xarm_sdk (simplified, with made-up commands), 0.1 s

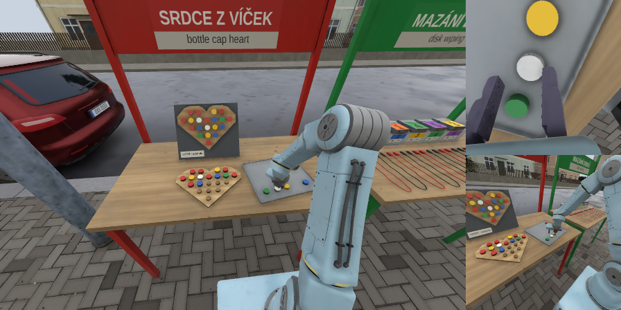R 518 -119 56, 21 -27 -94, -77 -64 1, 41. Base. Camera 26 176 658, 78 -8 -62, -10 -100 0
arm.set_servo_cartesian([518.4, -118.6, 56.0, 179.2, -20.0, -49.9])
arm.set_gripper_position(489)
base.move(0.0, 0.0, 0.0)

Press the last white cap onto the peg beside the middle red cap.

arm.set_servo_cartesian([518.8, -118.9, 56.0, 179.3, -20.1, -49.9])
